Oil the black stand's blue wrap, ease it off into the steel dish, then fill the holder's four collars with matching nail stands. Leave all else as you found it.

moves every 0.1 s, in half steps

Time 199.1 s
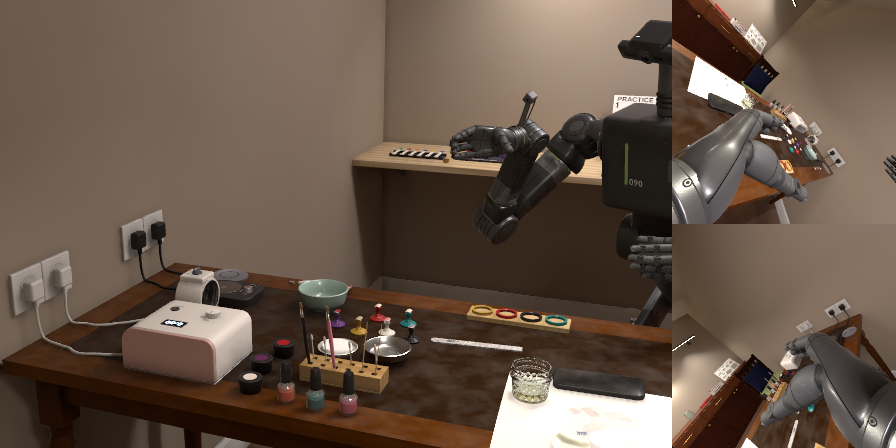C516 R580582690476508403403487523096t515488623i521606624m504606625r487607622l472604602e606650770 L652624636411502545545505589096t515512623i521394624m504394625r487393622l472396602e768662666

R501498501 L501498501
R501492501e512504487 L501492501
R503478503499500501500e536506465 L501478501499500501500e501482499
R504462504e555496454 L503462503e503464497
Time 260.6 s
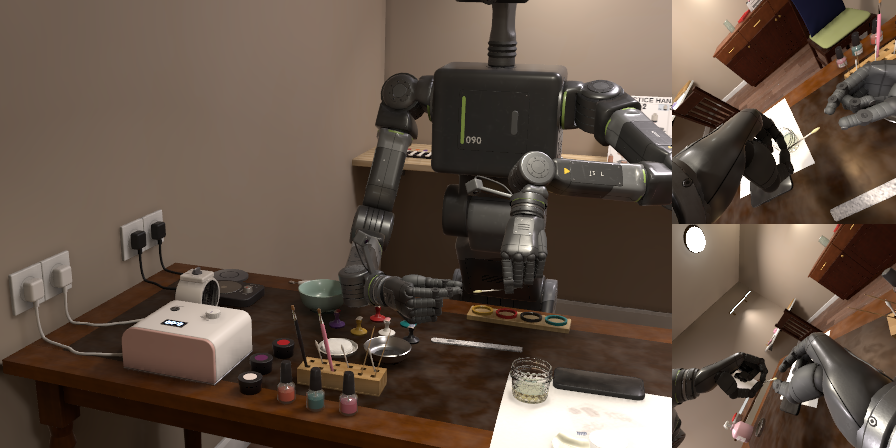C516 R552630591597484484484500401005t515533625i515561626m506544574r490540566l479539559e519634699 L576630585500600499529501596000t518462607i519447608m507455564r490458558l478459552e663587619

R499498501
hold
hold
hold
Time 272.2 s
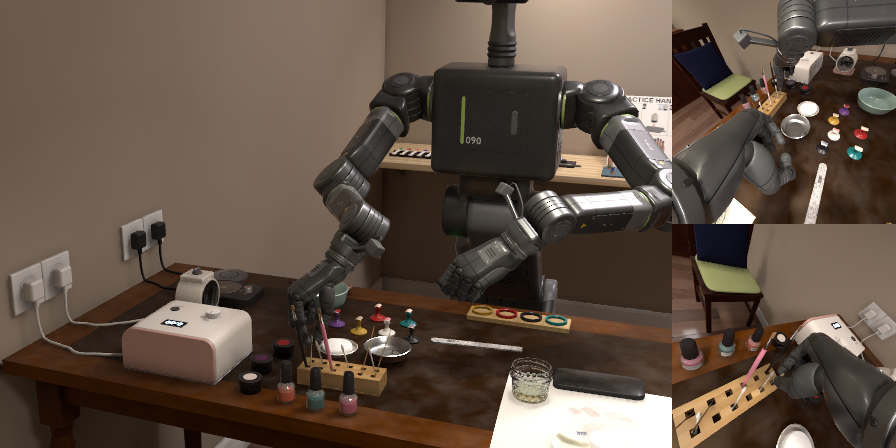C516 R488649578501599485405496469000t515538625i516557626m506543573r490541564l478539558e502602672 L555635598476586544588500547006t518468607i518438608m507456574r490460566l478461559e658596622

Rt500497500i500503500
Rt500496500i499504500
Rt500495500i499504500r500500501
Rm500500501l500500501
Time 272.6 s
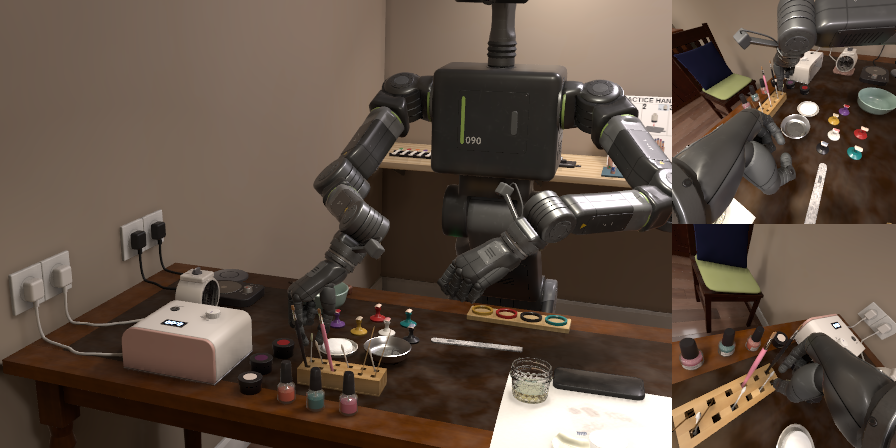C516 R488649578501599485405496469002t515535625i515560626m506543573r490541565l478539558e502602672 L555635598476586544588500547006t518468607i518438608m507456574r490460566l478461559e658596622

hold
Rr500500501
hold
Rl501500500
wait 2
Lt500500501i499499502
Lt500506508i497490511
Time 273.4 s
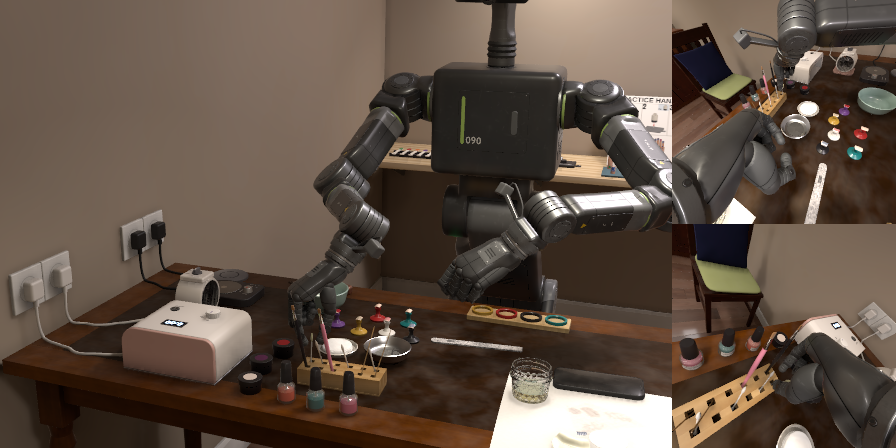C516 R488649578501599485405496469005t515532625i515562626m506543574r490541566l479539559e502602672 L555635598476586544588500547006t518468607i518437609m507456574r490460566l478461559e658596622

Lt500523517i496474517
Lt498537515i497465513m499500501
Lt500532509i500470505
Lt498522501
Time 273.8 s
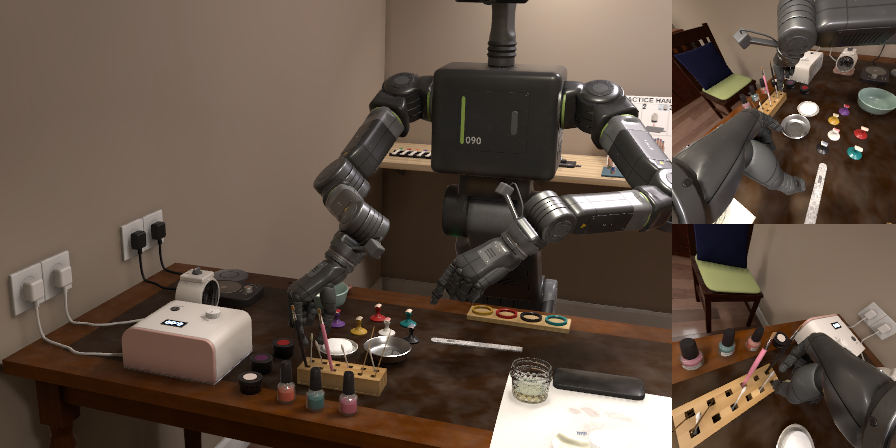C516 R488649578501599485405496469005t515532625i515562626m506543574r490541566l479539559e502602672 L555635598476586544588500547062t517505625i515399625m506456574r490460566l478461559e658596622

Lt498511498i501492498
hold
hold
Lt500501500i500499500
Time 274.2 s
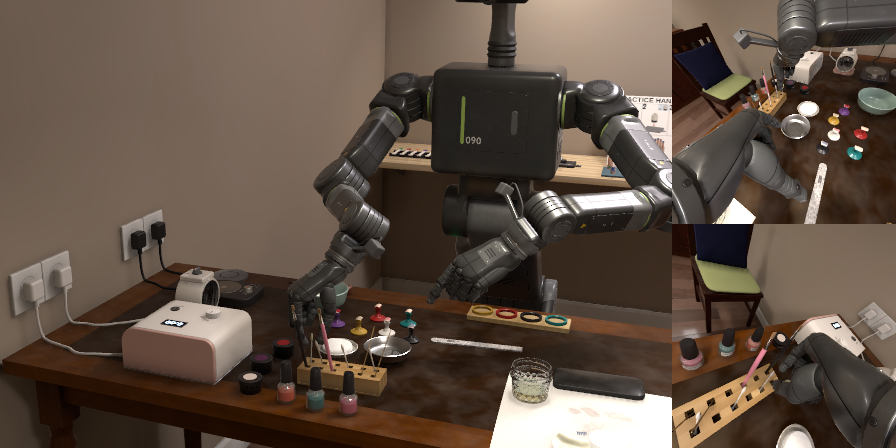C516 R488649578501599485405496469005t515532625i515562626m506543574r490541566l479539559e502602672 L555635598476586544588500547072t515512623i515394623m506456574r490460566l478461559e658596622

R501492501 L498498504500502500500t500492501i500510502
R501476501 L493502507500508500500t500488501i500517502
R500460506500498500500 L487506509500514500500t500486501i500516501
R502456517499492499500 L479510513499522501500t500489501i500512500
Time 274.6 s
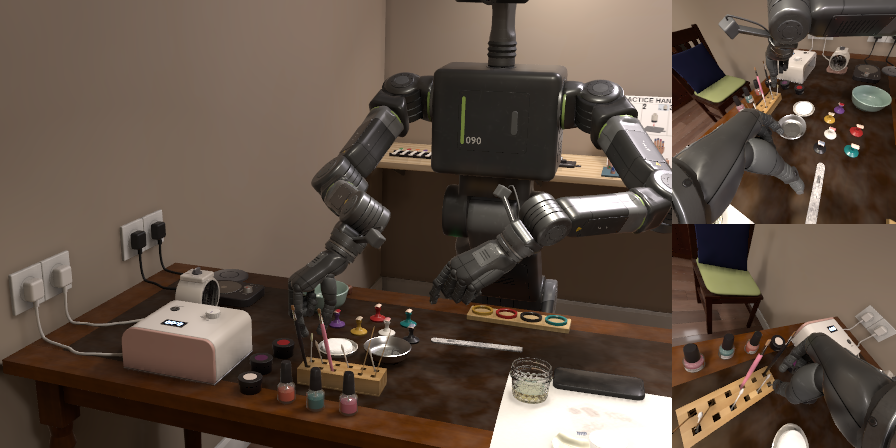C516 R488643579501599485405496468005t515532625i515562626m506543574r490541566l479539559e501601672 L553636599480586546592500540052t515501624i515411625m506456574r490460566l478461559e655597622

R505462533496486496500 L476514516497526500500i500512500
R507476550493478493500e441518560 L473514518497528500500t500498499i500512500
R509488561492470491500 L472514517497528500500t500499498i500512500e446496497
R512494567491466490500 L472514517497528500500t500493499i500505500
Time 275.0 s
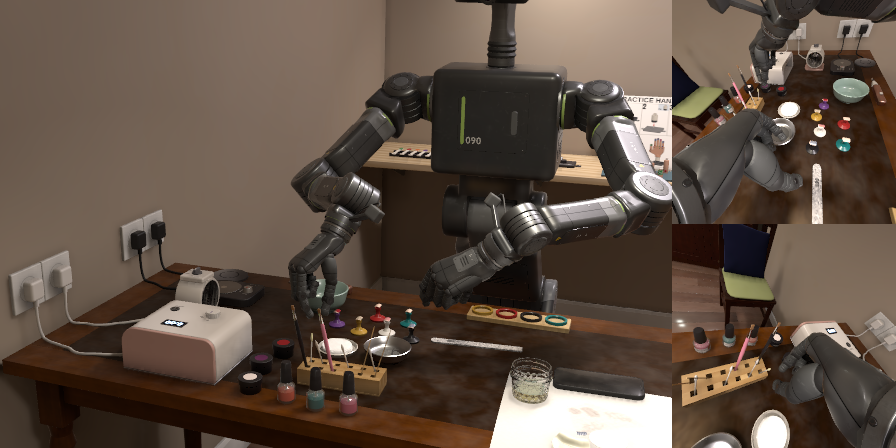C516 R490639589509598481413499452005t515532625i515562626m506543574r490541566l479539559e489604684 L547640602490587548598501520039t515495625i515425625m506456574r490460566l478461559e645597621

R513494566491466490500 L475514517497526500500t500490500i500505500
R513494566492466488500 L475516517499526499500t500489500i500504500
R513494566492466488500 L475514517497528500500t500489500
R513494566491468490500 L475514517497528500500t500490500
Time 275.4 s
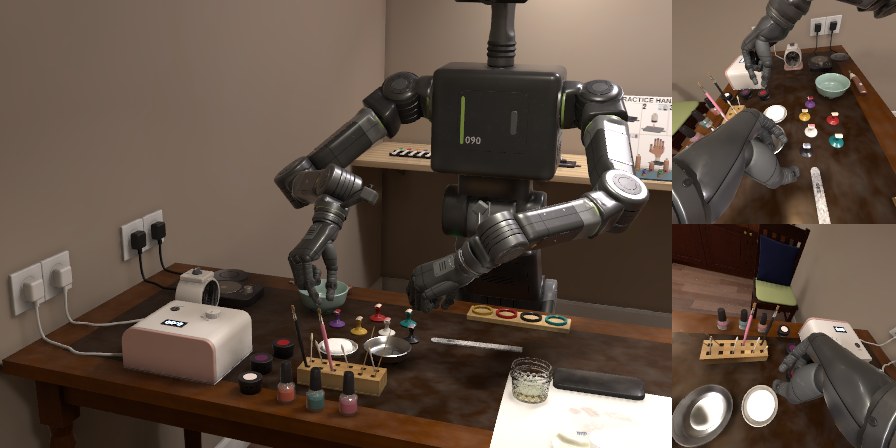C516 R493638603522595479427501432005t515532625i515562626m506543574r490541566l479539559e478607703 L542643605500588548600501500024t515482625i515429626m506456574r490460566l478461559e633597622

R513494566491468490500 L475516517497528500500t500494499i500509498m500500499
R513492563491466490500 L474516515497528500500t500501500i500501500m501500500
R512492562491466490500 L475514517499528501500t500498500i500502500
R512494562492468488500 L476516518499526501500t501486497i501511497m500500498r500500498l501500499
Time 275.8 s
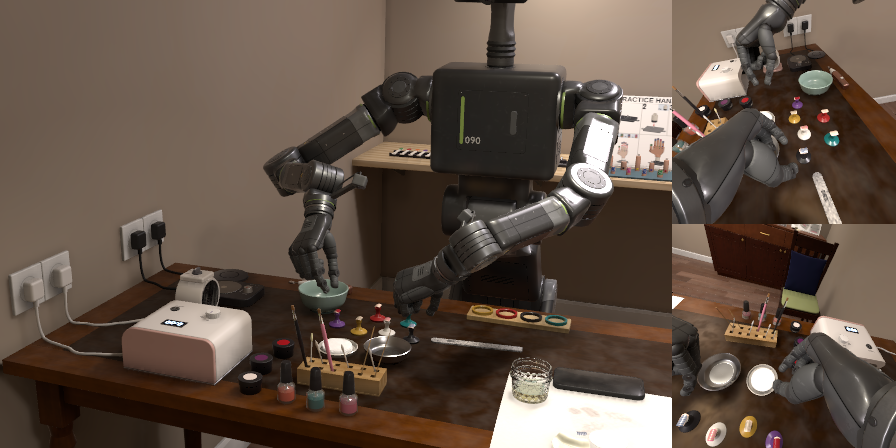C516 R496637616534592479446501416005t515532625i515562626m506543574r490541566l479539559e470604721 L536647609509588546598501479019t515478624i516432625m507456574r490460566l478461559e617594625

R512494553494472490500e472466565 L482518519497524500500t500498500i499498500m499500500r500500501l501500500
R512494540493480493500 L489522518497518500500i499495501m500500501r500500501e442480522
R507496526496488496500 L498522515499510499500e467488514
L504514507e487496506
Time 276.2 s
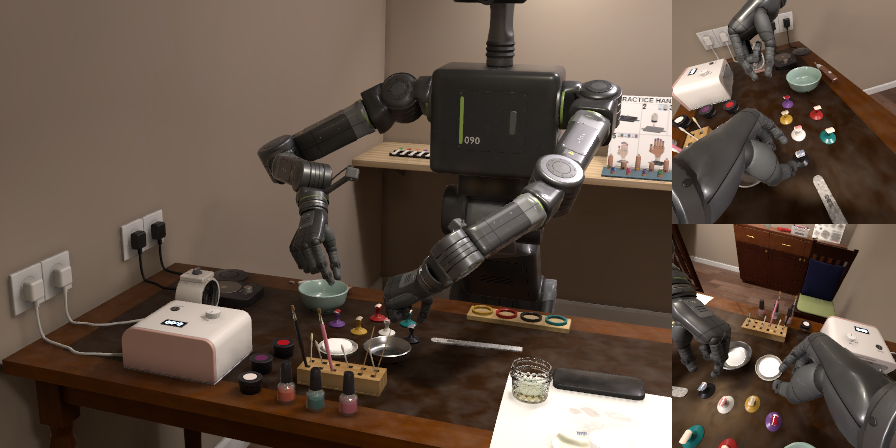C516 R497636624540589480457500410005t515532625i515562626m506543574r490541566l479539559e466599731 L534652612515589544595500468018t515476624i515430626m507456574r490460566l479461559e605591629

Le497500503
hold
L501498501
hold
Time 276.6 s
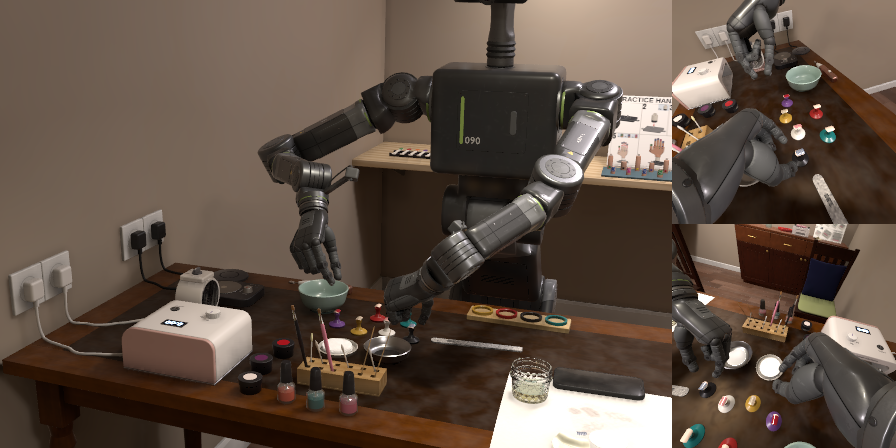C516 R497636624541589481457500410005t515532625i515562626m506543574r490541566l479539559e466598732 L534653612515589544595500468019t515477624i515430626m507456575r490460566l479461559e605591629

hold
hold
hold
R504498502 L504496502
R506498500 L506496500
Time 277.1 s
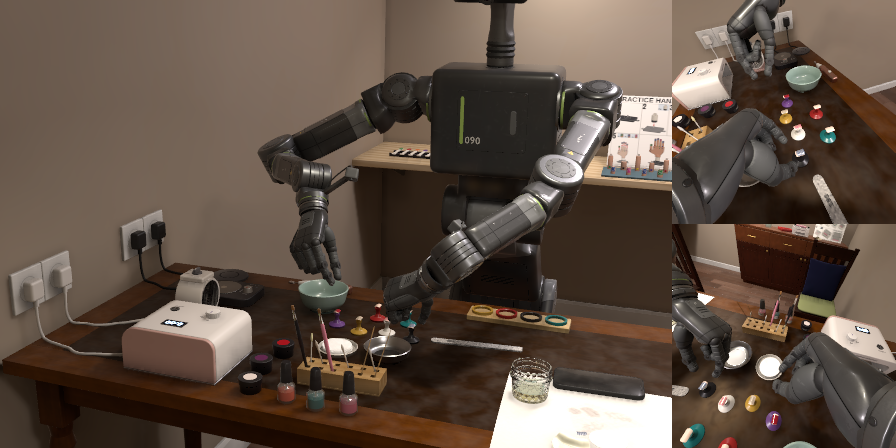C516 R497636624541589481457500410005t515532625i515562626m506543574r490541566l479539559e466598732 L534652612515589543595500468019t515477624i515430626m507456575r490460566l479461559e605591629

hold
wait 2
Rt501500500i500502500
Rt520509498i499517501m499500509r500500502
Rt542525489i499545496m498518539r499502524l500499509
